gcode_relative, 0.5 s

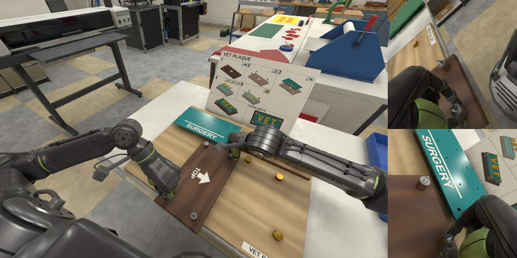R 473 46 52, 1 0 -100, 86 51 1, 5, tips 16 32 124, 16 59 124, 7 45 63, -10 43 56, -22 42 51. L 252 195 52, 1 0 -100, 15 99 0, 4, tips 20 -34 124, 21 -61 126, 7 -45 63, -11 -43 56, -22 -42 51. Base. Camera 97 35 531, 65 29 -70, 40 -92 0

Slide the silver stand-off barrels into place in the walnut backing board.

T1 G91 G1 X0.7 Y0.6 Z-0.2 A0.0 B0.0 C0.0 S0.0
T2 G91 G1 X-0.4 Y-1.8 Z-0.1 A0.0 B0.2 C-0.3 S0.0
